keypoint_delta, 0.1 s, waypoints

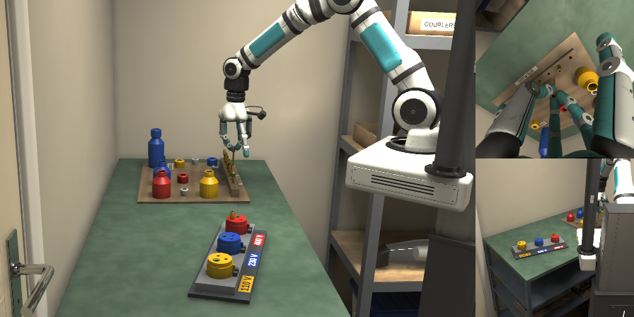R 5 424 1633, 0 100 1, -100 0 -8, 4, tips 0 -10 145, 96 -31 142, 5 7 146, -7 9 145, -96 -31 142. Base. Camera 581, 1 27 96, 100 -4 0

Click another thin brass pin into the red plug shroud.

R504475448510499507491500488t500529477i495501503m485479480r516479480l504501502 B500500500
